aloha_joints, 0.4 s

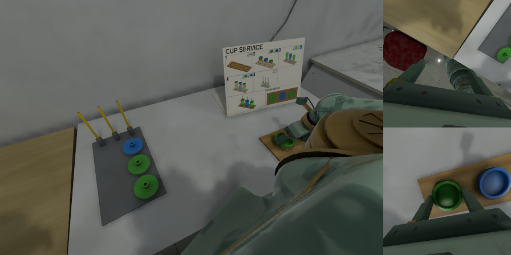R joints 93 137 -115 124 87 -53 28, 174 -575 42, 24 -11 -96, -37 -93 1, 69. L joints 128 66 -100 135 144 -113 104, 366 257 245, 0 0 -100, -2 -100 0, 102. Torso joints 246. Base. Head -43 49. Camera 163 -53 522, 48 -45 -75, -68 -73 0
[2.232, 1.147, -1.743, 2.353, 2.519, -1.970, 1.822, 0.93, 1.620, 2.385, -2.004, 2.156, 1.511, -0.927, 0.482, 0.63, 0.246, 0.000, 0.000, 0.000, -0.751, 0.852]

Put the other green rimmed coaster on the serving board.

[2.235, 1.145, -1.742, 2.352, 2.522, -1.971, 1.824, 0.93, 1.612, 2.361, -2.041, 2.140, 1.470, -0.879, 0.491, 0.57, 0.245, 0.000, 0.000, 0.000, -0.751, 0.852]
